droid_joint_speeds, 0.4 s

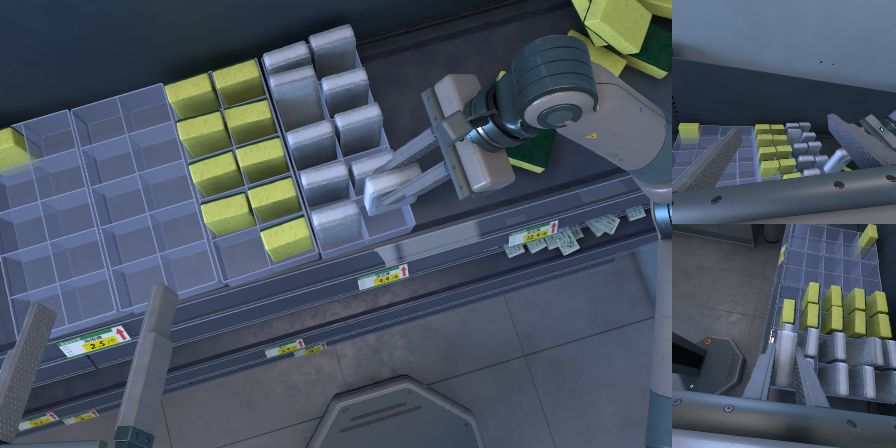R joints 84 30 -48 98 -76 97 -20, 591 -60 1389, -2 57 -82, 100 3 0, 25. L joints 114 62 -49 132 86 -86 -101, 503 251 1612, 87 -33 -38, -17 -90 40, 128. Torso joints 890. Camera 416 57 2171, 18 -5 -98, -28 -96 -1

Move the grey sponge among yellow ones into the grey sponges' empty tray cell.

[-0.22, 0.07, -0.05, 0.14, -0.13, -0.13, -0.06, 0.82, 0.00, 0.00, 0.00, 0.00, 0.00, 0.00, 0.00, 0.00, 0.000]
